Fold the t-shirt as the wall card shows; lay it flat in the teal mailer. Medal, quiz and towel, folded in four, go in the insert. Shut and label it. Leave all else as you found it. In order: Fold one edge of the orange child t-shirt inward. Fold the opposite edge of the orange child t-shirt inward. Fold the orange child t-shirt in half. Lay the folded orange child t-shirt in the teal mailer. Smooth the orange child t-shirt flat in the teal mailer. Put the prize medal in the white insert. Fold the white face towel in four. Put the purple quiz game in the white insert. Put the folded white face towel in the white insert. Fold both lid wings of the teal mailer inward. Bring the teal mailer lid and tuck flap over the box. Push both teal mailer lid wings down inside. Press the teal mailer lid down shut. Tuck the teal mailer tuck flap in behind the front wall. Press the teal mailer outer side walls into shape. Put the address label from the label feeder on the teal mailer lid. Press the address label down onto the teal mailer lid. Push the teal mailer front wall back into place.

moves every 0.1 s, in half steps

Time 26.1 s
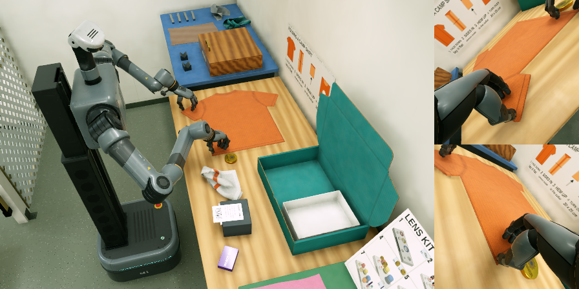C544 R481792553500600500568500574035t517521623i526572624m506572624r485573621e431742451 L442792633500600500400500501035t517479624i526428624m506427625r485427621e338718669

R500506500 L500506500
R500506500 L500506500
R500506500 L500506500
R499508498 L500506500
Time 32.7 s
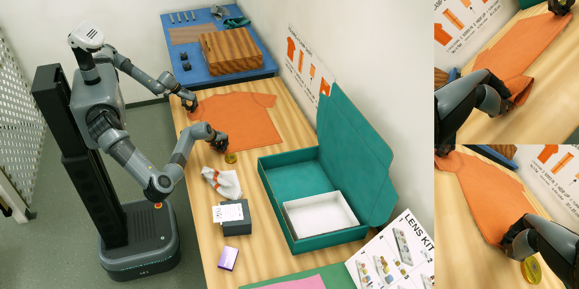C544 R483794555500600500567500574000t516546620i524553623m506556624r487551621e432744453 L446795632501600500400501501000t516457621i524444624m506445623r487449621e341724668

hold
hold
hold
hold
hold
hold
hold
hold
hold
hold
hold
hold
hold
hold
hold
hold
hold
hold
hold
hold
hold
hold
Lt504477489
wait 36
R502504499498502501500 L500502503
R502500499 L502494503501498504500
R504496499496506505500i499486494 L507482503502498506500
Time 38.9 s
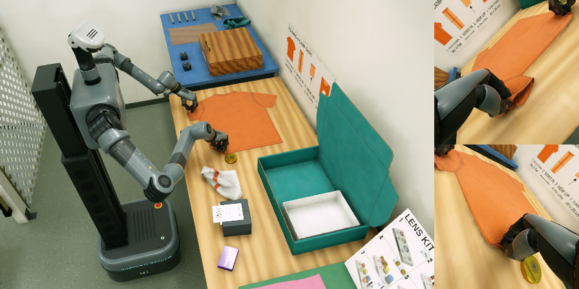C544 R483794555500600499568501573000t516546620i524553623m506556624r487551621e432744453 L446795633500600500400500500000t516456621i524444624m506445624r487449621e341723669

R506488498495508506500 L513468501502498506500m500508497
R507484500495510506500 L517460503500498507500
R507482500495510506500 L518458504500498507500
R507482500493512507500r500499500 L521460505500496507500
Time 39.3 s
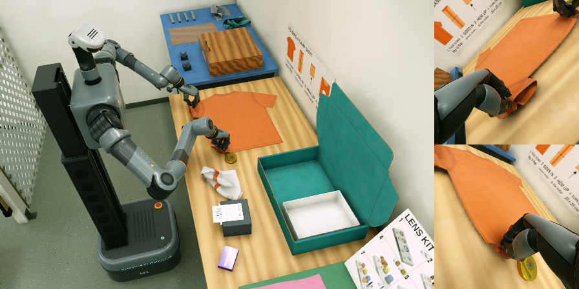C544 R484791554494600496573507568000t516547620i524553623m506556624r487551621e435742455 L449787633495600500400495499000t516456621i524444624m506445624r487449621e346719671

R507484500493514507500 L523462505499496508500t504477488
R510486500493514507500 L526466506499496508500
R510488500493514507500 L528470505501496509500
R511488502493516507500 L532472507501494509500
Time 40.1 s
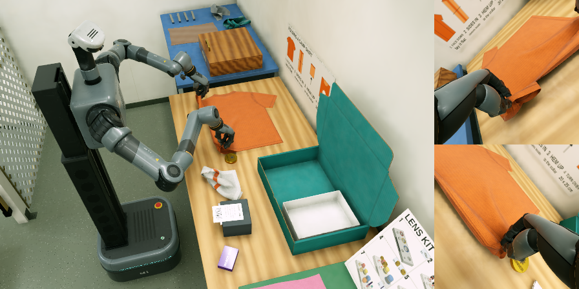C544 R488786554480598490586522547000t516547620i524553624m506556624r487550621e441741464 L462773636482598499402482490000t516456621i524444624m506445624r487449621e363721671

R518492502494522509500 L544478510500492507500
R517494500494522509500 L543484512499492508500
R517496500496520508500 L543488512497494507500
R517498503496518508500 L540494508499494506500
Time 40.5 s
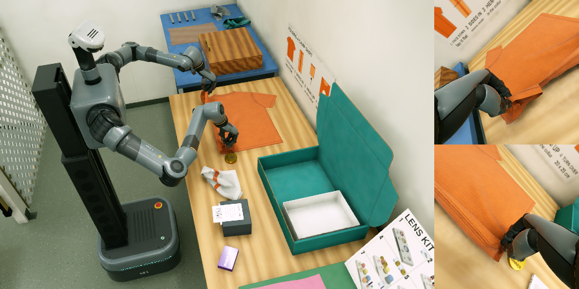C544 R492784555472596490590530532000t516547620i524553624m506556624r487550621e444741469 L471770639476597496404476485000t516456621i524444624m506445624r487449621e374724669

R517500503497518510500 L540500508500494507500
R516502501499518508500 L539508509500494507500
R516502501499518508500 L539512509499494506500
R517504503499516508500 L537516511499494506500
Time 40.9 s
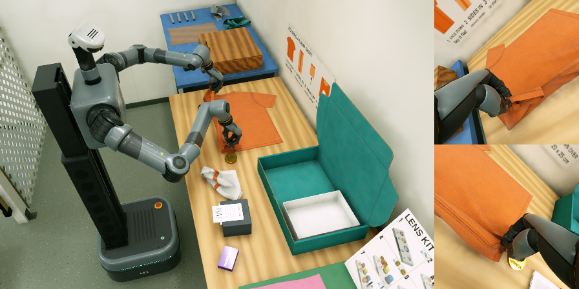C544 R495784555464593493591537518000t516547620i524553624m506556624r487550621e446741474 L480771641471596495406471481000t516456621i524444624m506445624r487449621e384726666

R516506501497516510500 L537520511500494507500
R516506501497516510500 L539526509499494508500
R518506502499516508500 L539530509497494507500
R516508501500514507500 L533530508499494506500
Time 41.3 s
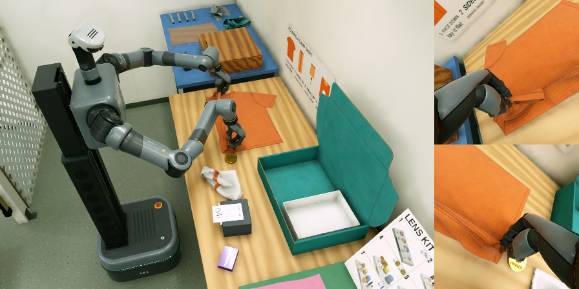C544 R499786556457590496590543507000t516547620i524553624m506556624r487550621e447740479 L488776643466594492409465477000t516456621i524444624m506445624r487449621e393728661

R511508502500512507500 L527528508501496504500
R508506501501508504500 L519522506500498503500
R506502501501504502500 L512514504
R503500500500502500500 L504506502500498500500
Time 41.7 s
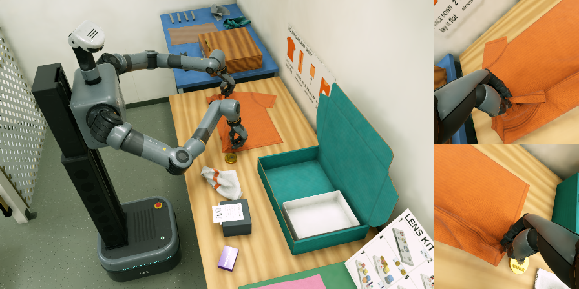C544 R501787556453588500588547501000t516547620i524553624m506556624r487550621e448740482 L493781644463592491411462475000t516456621i524444624m506445624r487449621e398730657

R500500500
hold
hold
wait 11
L502500499
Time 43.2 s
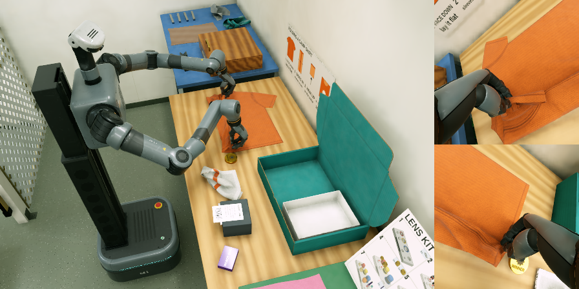C544 R501787556453588500588547501000t516547620i524553624m506556624r487550621e448740482 L493781644463593490411462475000t516456621i524444624m506445624r487449621e398730657

R504500499500502503500 L506502501
R510502500501504504500 L511506502500500503500
R516504501499506506500 L520512503498498504500
R520506501500510507500 L525516504497496507500
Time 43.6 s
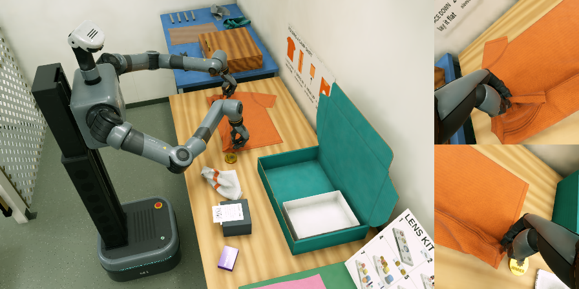C544 R503788556451587501587549498000t516548620i524553624m506556624r487550621e448739484 L495783644462592489412460474000t516456621i524444624m506445624r487449621e401730655

R523506501501512509500 L531520505496496508500
R524508500501512509500m500491496 L535520507497498507500
R527508500500510507500 L535522507497498507500
R527506500500510507500 L533522506497498507500
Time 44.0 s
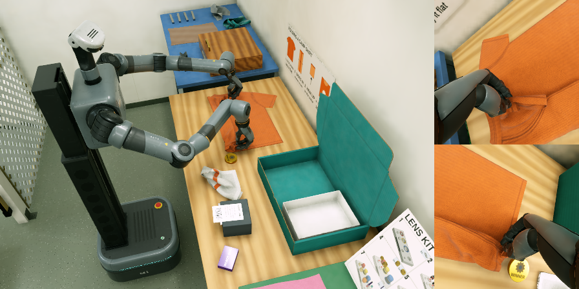C544 R508789557445583506583555491000t516547620i524553624m506556624r487550621e450737489 L502787646456589486415454474000t516456621i524444624m506445624r487449621e411729647

R522508499500510507500 L529520506499498506500
R517506500501508504500 L526518506501498504500
R510504500501504502500 L518514504500498503500
R509502499500504500500 L511506502
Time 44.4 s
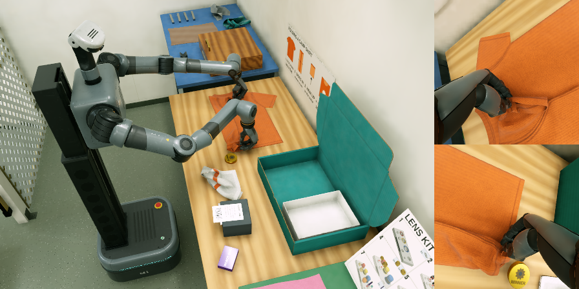C544 R512791557442581509580559487000t516548620i524553624m506556624r487550621e451736494 L507791647453587484417450473000t516456621i524444624m506445624r487449621e421726637

R504500499500502500500 L504502502
hold
hold
hold
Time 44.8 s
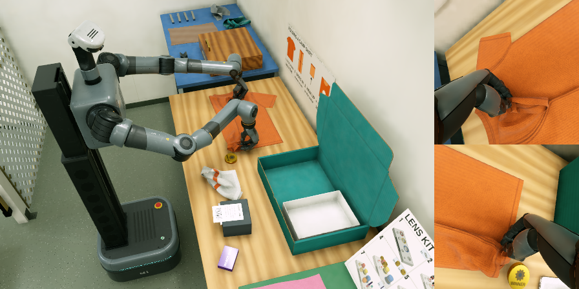C544 R512791557442581510580559487000t516548620i524553624m506556624r487550621e451735495 L508791647453587484417451473000t516456621i524444624m506445624r487449621e421726636

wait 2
Rt504518491 Lt504478489
Rt503510496i499491496m500495497r500502500 Lt503486494i499512495m500505497r500498500
Rt501495502i500501500m500501500r499507500 Lt501501500i500502499m500499500r499493500
Rt501487504i501506501m500504500r499507500 Lt501510502i500497500m500496500r499493500
Rt500486503m500504500r499507500 Lt501511502i500496500m500495500r499493500
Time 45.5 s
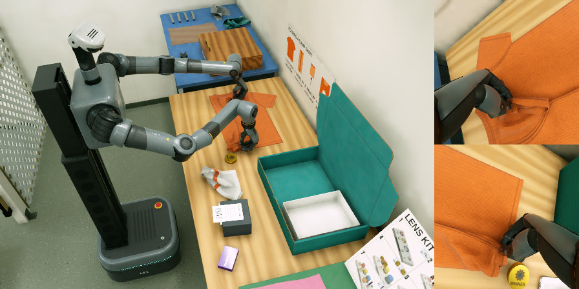C544 R512791557442581510580559487002t517539623i524557624m506558624r487557621e451735495 L508792647453587484417451473003t517461622i524442624m506442624r487443621e421726636

Rt500490502 Lt501510502
Rt500494500i500503500m500503500r500504500 Lt500506501i500496500m500496500r500496500
Ri500503500r500503500 Lt500503500r500497500
Rt500499500 Lt500501500
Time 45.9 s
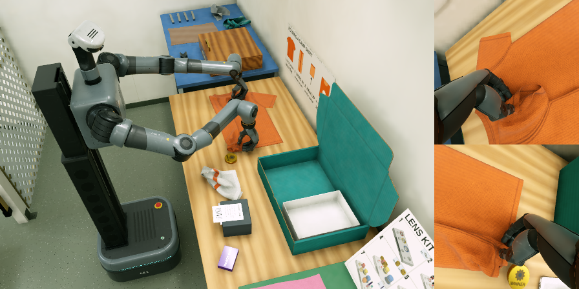C544 R512791557442581510580559487013t517532623i525561624m506561624r486561621e451735495 L508791647453587484417451473014t517469624i525438624m506438624r486439621e421726636

hold
R502500499t500497500i500504500m500504500r500504500 L503498500t500503500i500497500m500497500r500496500
R506496498499500498500 L508494501502500496500
R513488498499500496500t500496500m500504500r500504500 L514486502505502489500t500504500i500496500m500496500r500496500
R519478499497500490500t500494500i500505500m500505500r500505500 L515476504507502483500t500505500i500495500m500495500r500495500
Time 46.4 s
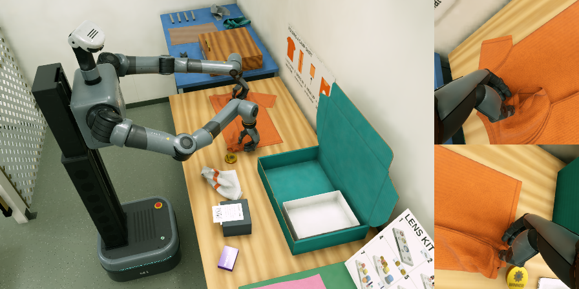C544 R514790557443582509581557486021t517528623i525565625m506566624r486566621e452735495 L510790647456589486416454473021t517472623i525435624m506434624r486434621e421726637

R526470501497500485500t500496500i500504500 L513468505507500478500
R526464506497500478500t500495500i500505500m500505500r500505500e507482490 L508462501507500475500t500505500i500495500m500496500r500496500e458504552
R526458509496500473500 L503458500509500474500m500497500r500497500
R525456507495500469500t500497500i500503500m500503500r500503500 L500454500509500474500t500503500i500497500m500497500r500497500
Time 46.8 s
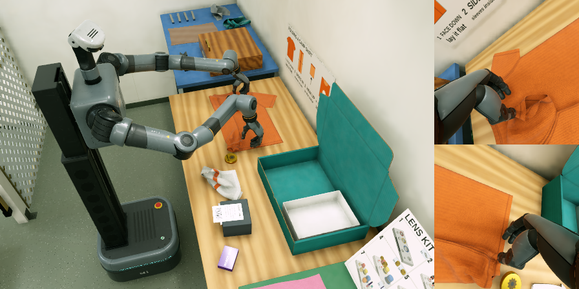C544 R520782558457590507589544485032t517523623i526571625m506571624r485571621e453731493 L513782648473596492409472470032t517477623i526429624m506429624r485429621e412727647

R520456508494500467500t500498500 L500454500507500475500t500502500
R514458510494498467500 L499458498505498479500
R510462510496498471500 L499464498504498485500
R505474507497500478500 L499476498503498490500
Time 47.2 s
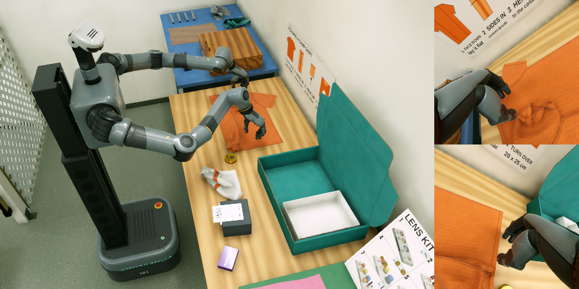C544 R524773560480598503597521484035t517521623i526573625m506573624r485573621e453730490 L513773648489599497406488469035t517479623i526427624m506427624r485427621e405727654

R502486503498500487500 L502484499501498494500
R503494500498500494500 L500494500500500497500
hold
hold
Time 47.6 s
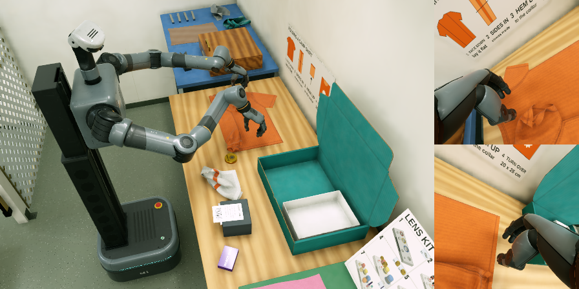C544 R525771560486599502598514484035t517521623i526573625m506573624r485573621e453730489 L513771648492600497406491468035t517479623i526427624m506427624r485427621e404727655

hold
hold
hold
B505500500
B516500500
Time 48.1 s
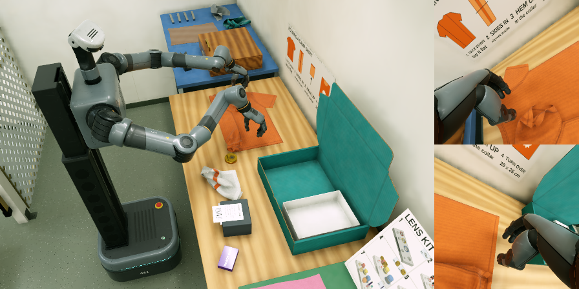C544 R526771559486599502598514483035t517521623i526573625m506573624r485573621e454730489 L515771647492600497405492469035t517479623i526427624m506427624r485427621e405727655

B530500502
B542501508
L510508503 B550501511
R503504505 B552502509
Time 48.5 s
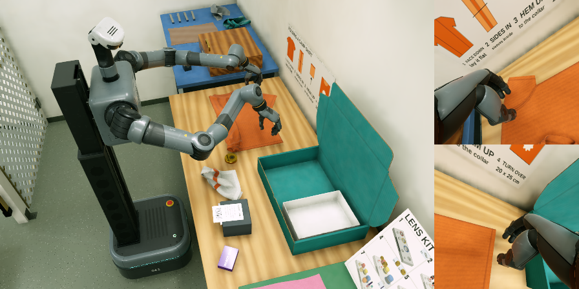C544 R546772562486599502597514483035t517521623i526573625m506573624r485573621e470730491 L535771651491600498405491469035t517479623i526427624m506427624r485427621e422727658

B550502507
B543502506
B532502503
B518502502
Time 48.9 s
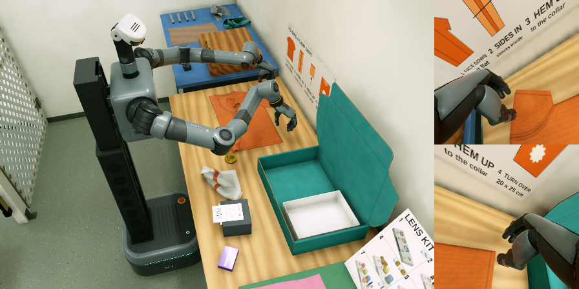C544 R562772568485599502598515484035t517521623i526573625m506573624r485573621e489730497 L551772657491600497406491468035t517479623i526427624m506427624r485427621e440727662

hold
hold
hold
hold
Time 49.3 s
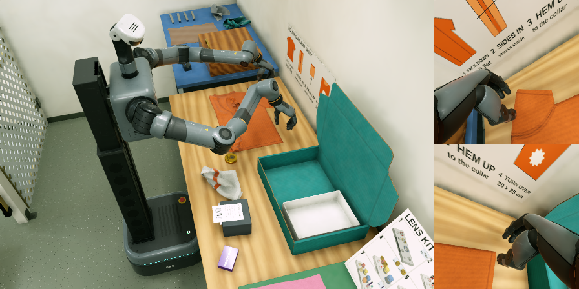C544 R561771569486599502598514484035t517521623i526573625m506573624r485573621e491730498 L549770657492600497406492468035t517479623i526427624m506427624r485427621e440727663

hold
hold
hold
hold
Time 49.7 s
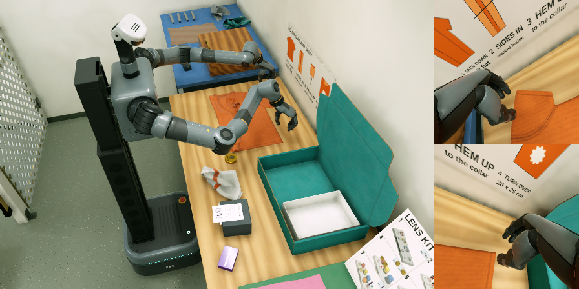C544 R562771568486599502598514484035t517521623i526573625m506573624r485573621e490730497 L550771657492600497406491468035t517479623i526427624m506427624r485427621e441727663

hold
hold
R496510501499496496500 L507510500500502497500 B500500500
R487520499499492491500t500501500i500499500m500498500r500499500 L513518501501504494500t500499500i500501500m500501500r500501500
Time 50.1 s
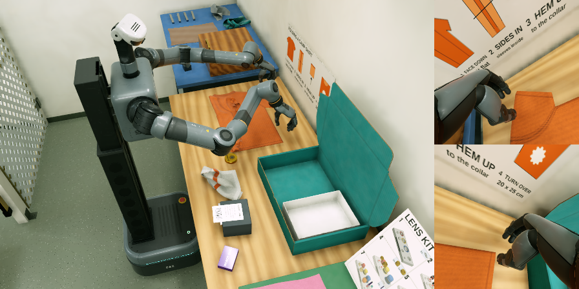C544 R561773568488599501598512486035t517521623i526573625m506573624r485573621e490731496 L551773657493600498405493469035t517479623i526427624m506427624r485427621e441728662

R479532498499488488500t501504500i500498500m500499500 L517530500503506493500t500496500m500500501
R473542497500484486500t500502500m500498500r500498500 L523542498503508490500t500498500m500501500r500502500
R473554497500482486500t500503500i500498500m500499500 L526556499501510492500t500497500i500501500
R474560499500482490500t500508498i500495499m500497499 L524562500501512494500t500492498i500505499m500503499
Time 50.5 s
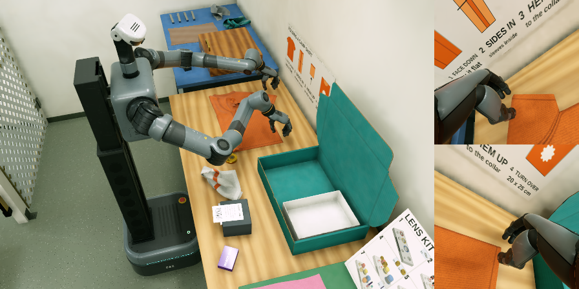C544 R556783567498600500600502498030t517525623i526570625m506571624r485571621e486737490 L556783657498600500403498476031t517476623i526429624m506428624r485429621e442731659

R482554498501486494500t500499500i500500501m500499500 L517558500501512494500t500499500i500499500m500500501
R488544496500492497500i500501501m500500501 L510550500500512497500t500503501i500500501m500501501
R493532497500494500500i500502500m500501501 L506536501t500505501i500499501
R497520500 L503520500502504499500
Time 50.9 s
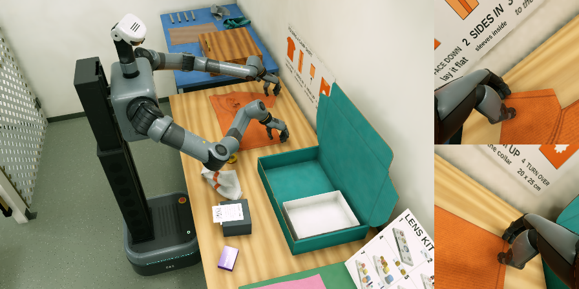C544 R554791567500600500600500504030t517523623i526570625m506570625r485571621e483741487 L559792657499600500402499482031t517476624i526429625m506430625r485429621e445735655

R498510501 L502510499
L498504501500502500500
hold
hold
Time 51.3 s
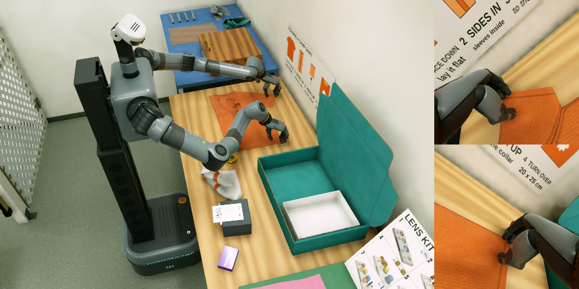C544 R554792567500600500600500504031t517523623i526570624m506570625r485571621e483742487 L559793657500600500401500484031t517477624i526430625m506430625r485429621e445735655

hold
L500500500
R500502500 L500504500
R500506500 L500506500
R499508498 L500506500
R499506498 L500506500
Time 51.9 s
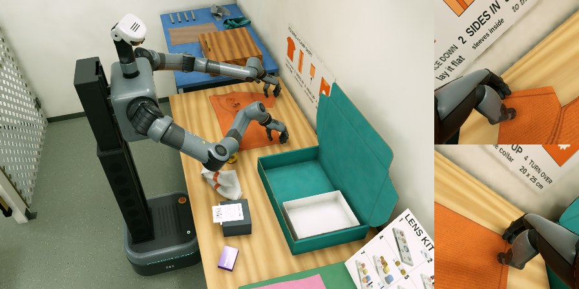C544 R554793567500600500600500504031t517523623i526570624m506570625r485571621e483742487 L559794657500600500401500484031t517477624i526430625m506430625r485429621e445735654

R500506500 L499506498
R500508500 L499508498
R500508500 L500508500
R500508500 L500510500m500499499
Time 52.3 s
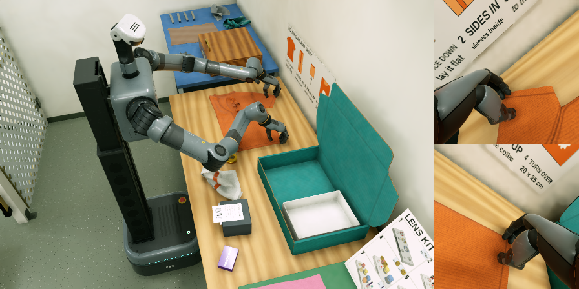C544 R554794567500600500600500504031t517523623i526570624m506570624r485571621e483742487 L559795657500600500401500484031t517477624i526430625m506430625r485429621e445736654

hold
R500510500 Li500499500
Rm500501500
Lm500500501
Rt500500501i500501501
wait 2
Rt500503500i500498500r500496500 Lt500497500i500501500m500501500r500504500
R497508500t501508499i500495499m500498500r501493500 L497510500t501491498i500504499m500503499r501506500
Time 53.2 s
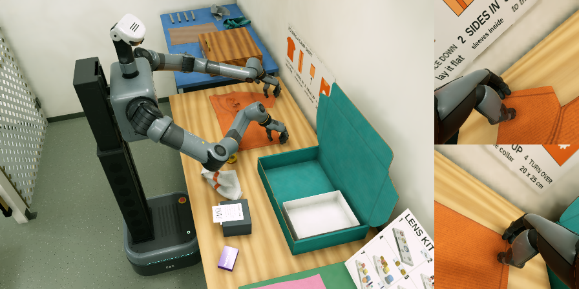C544 R554794567500600500600500504030t517524624i526570625m506571624r485570621e483742487 L559795657500600500401501484031t517477624i526430624m506430625r485430621e445736654

Rt501514497i499491498m500496499 Lt501483496i499509498m500505498
R497508500t501516496i499491498m500495499r500496500 L496510501t502477493i499513497m500507498r500503500
R497508500t501516495i499491498m500495499r500497500 L494510499t502478492i499513497m500507498r500502500
R496506498t501509497m500496500r500497500 L493508500t502486495i499509498m500506499r500503500
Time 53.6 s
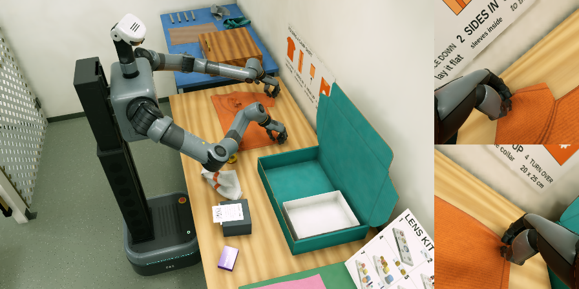C544 R553794567500600500600500504010t517538621i525561623m506566623r486564621e482743487 L558795656500600500401500484003t518457619i525440622m506436623r486435621e444736654

R494506499t501505498i500495499m500497500r500497500 Lm500505500r500504500
R494506499t500502500i500497499m500498500r500497500 L494508502t501496500r500504500
R496508501t500503499i500496499m500498500 L494510502t501497500i499506499r500504500
R496508501r500498500 L493510500t500500501i500505499r500504500
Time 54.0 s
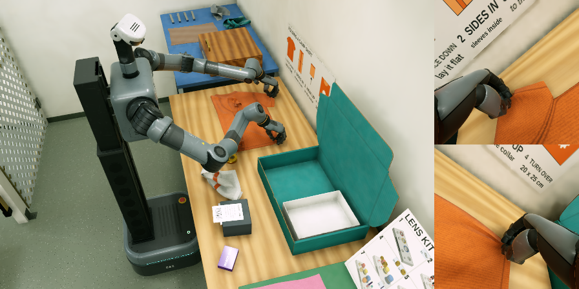C544 R552794567500600500600500504002t518542620i525558623m506562623r486560621e482743486 L557795656500600500401501484000t518454618i525441623m506441623r486440621e443736655

R494510499t501507498i499494498m500497500 Lt500501501
R494510499 L494510499t500502501i500503500m500501501r500502500
R494510499t502514494i499489496m500496499r500499500 L494510499t501498499i500504499m500502500r500502500
R494510499m500496499r500498500 L493510500t501496499i500504499
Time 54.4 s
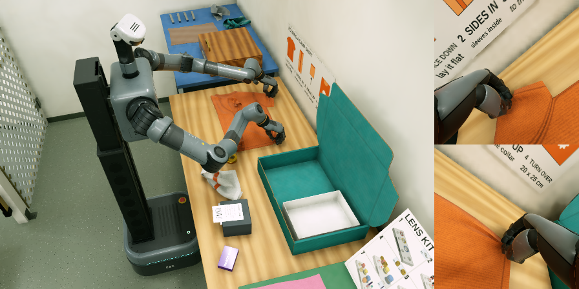C544 R552794567501600500600499504000t518543620i525558623m506560623r486558621e482743486 L556795656501600500401501484000t518456620i524443623m506442623r487443621e442737656

R494510499t502517493i499487496m500495499 Lt501491497i499507498m500503499
R494510499t502517492i499486495 L496512501t501490496i499508498m500503499r500501500
R494510499t503518491i499485494m500495498r500499500 L493512500t502484493i499512496m500505499r500501500
R493510500t503519491i499484494m500494498r500498500 Lr500502500
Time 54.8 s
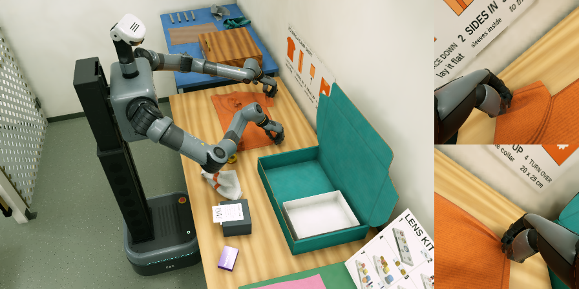C544 R551794567501600501600499504000t518544620i525558624m506559623r487556621e481743486 L555795656501600500401501484000t517453619i524445623m506444623r487445621e442737656

R493510500 L494510502t503484492i499512495m500506498
R494510499m500494498 L494512502t504484492i499514495m500507497r500502500
R494512499t503520491i499483494m500493498r500499500 L496512501r500502500
L496510501t504484492i499514494
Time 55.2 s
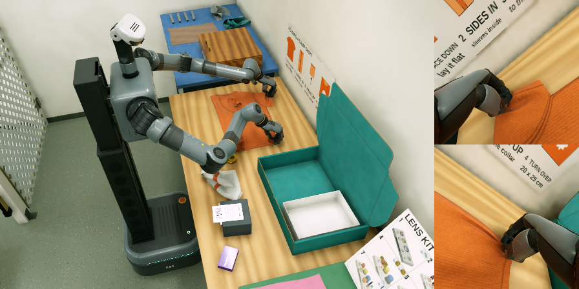C544 R550794567501600500600499504000t517544620i525558624m506558623r487555621e481744485 L555795656501600500401501484000t516451619i524445624m506446623r487447621e441737657

R497510500t503520490r500499500 Li499514494m500506498
Rt503521490i499482493m500492497r500498500 Lr500501500
Lt504483492i499514494
Rt503522489 Lr500501500
Ri499482492r500499500 Li499515494m500506497
L498512501t505482491r500501500
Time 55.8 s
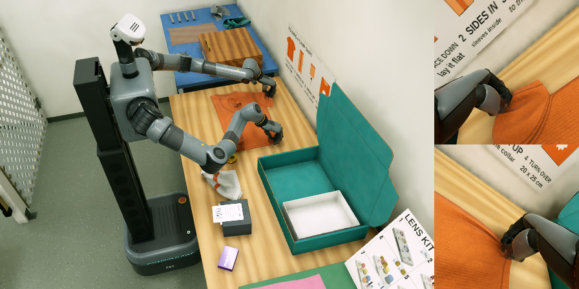C544 R550794567501600500600499504000t517544621i524557625m506557624r487552621e481744485 L555795656501600500401501484000t516451620i524446624m506447623r487449621e441737657

Lm500507497
Lr500501500
hold
R500510500 L498508501i499516493
R497506500498498501500 L496502501500500500500t505481490
R497502500499498498500 L493492500
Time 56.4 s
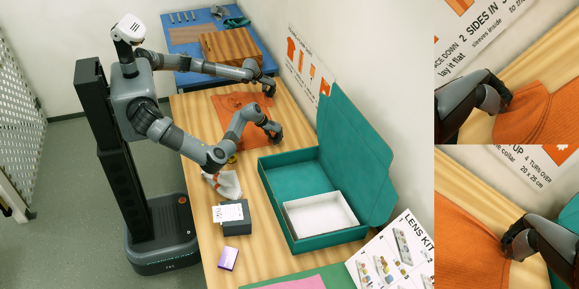C544 R550794567501600500600499505000t517544621i524557625m506557624r487552621e481743485 L554795656501600500401501484000t516451620i524446624m506447623r487450621e440737657

R496496498499498496500 L487478499500500497500
R495488496500496493500 L483464497501500494500
R493482497500496490500m500493497 L479458495501498492500r500501500
R493482497500496490500 L477458495501498492500
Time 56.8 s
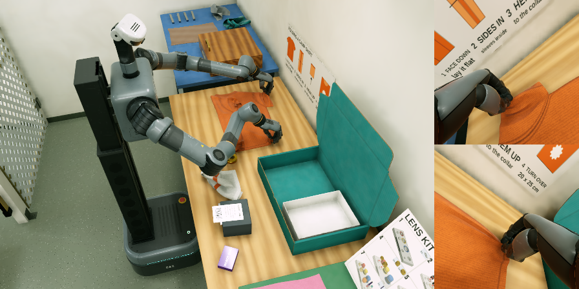C544 R549791566507600500599493507000t517544621i524557625m506556624r487552621e480743482 L550787655506600501402506483000t516451620i524446624m506447624r487450621e435737662

R493486497500496490500 L474464494501500494500
R493488497500496490500 L474466494501500494500
R493490497500494490500 L473468492501500492500
R493490497501494492500 L468470493501500492500
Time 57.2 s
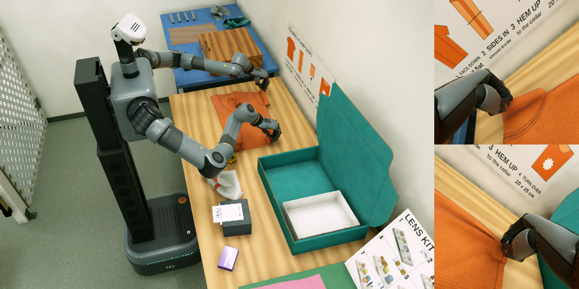C544 R548788566515599501598485511000t517544621i524557625m506556624r487552621e479744479 L545780654512599502402512483000t516451620i524446624m506447624r487451621e427736667

R490492497501496492500 L463472492500500493500
R489492498503494490500 L460474492500500493500
R489492498502494489500 L459476490503500493500
R489494495500494490500 L457478488503498493500
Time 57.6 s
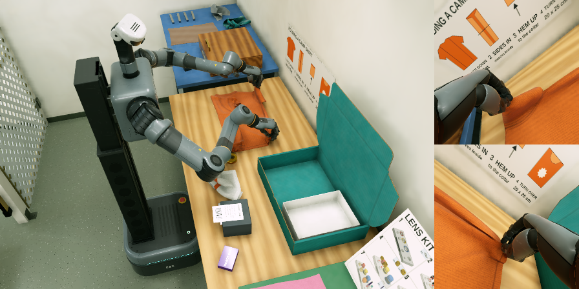C544 R546786565522597503596478515000t517544621i524557625m506556624r487552621e477744476 L536774652517598504403518483000t516451620i524446624m506447624r487451621e418735671

R488496494501494492500 L456482490501498492500e454490518
R487498495501494492500 L456488490501500492500
R488498496501496492500 L456494490500500493500
R488500496501496492500 L459500490500498493500
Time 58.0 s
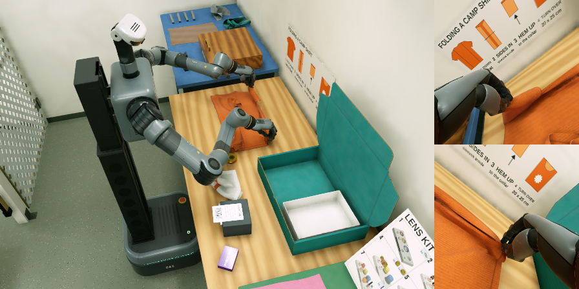C544 R544786564528596505594472518000t517544621i524557625m506556624r487552621e475745472 L528771650523597504404523482000t516451620i524446624m506447624r487451621e407734674

R487502495501494492500 L460504492501498492500
R487502495503494490500e490498483 L459510490501498492500
R485502493503496490500 L459514490503498493500
R484504494501494492500 L460518492503498493500
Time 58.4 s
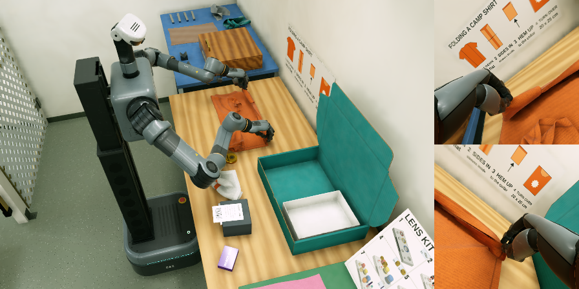C544 R541786563535593508591464521000t517544621i524557625m506556624r487552621e473745468 L518773648530595506407530481000t516451620i524446624m506447624r487451621e397735674

R484506494503494493500 L460526492501498492500
R485506496503496493500 L461528491501498492500
R487506495501496494500 L467526492501498494500
R489506495502496496500 L474522494499498496500
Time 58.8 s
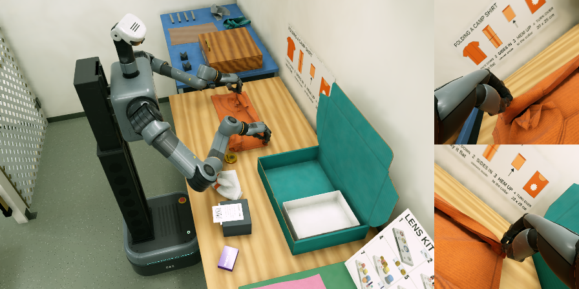C544 R538787562539592510588460524000t517544621i524557625m506556624r487552621e470746465 L510779646534594508409535480000t516451620i524446624m506447624r487451621e388739672

R493504497500498497500 L483518497500498497500
R496502498500498497500 L490510497500500497500
hold
L500502500500500500500
